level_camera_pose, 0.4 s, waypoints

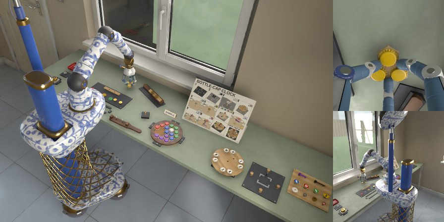R -210 1307 1684, 0 100 -1, 91 1 42, 32, tips 0 -22 146, 22 12 147, -21 12 147. Base. Camera 1352, 4 69 73, 100 -6 0
R448827671500600499591501542032t500500500i500500500m500500500 B500500500

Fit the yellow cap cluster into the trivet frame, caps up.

R455805663518595527582471549017t500507497i489494495m511494495
